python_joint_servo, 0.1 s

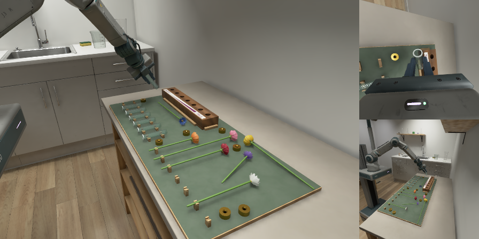R joints -22 53 16 86 -48 6 -26, 661 411 944, 48 42 -77, 83 6 55, 19. Torso joints 587. Base. Camera 440 -679 1273, 28 85 -44, 95 -33 -2
arm.servo_j([-0.385, 0.917, 0.285, 1.494, -0.845, 0.097, -0.461])
arm.gripper.move(0.019)
torso.move(0.587)
base.move(0.000, 0.000, 0.000)

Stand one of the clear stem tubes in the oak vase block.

arm.servo_j([-0.385, 0.946, 0.245, 1.446, -0.687, -0.006, -0.285])
arm.gripper.move(0.013)
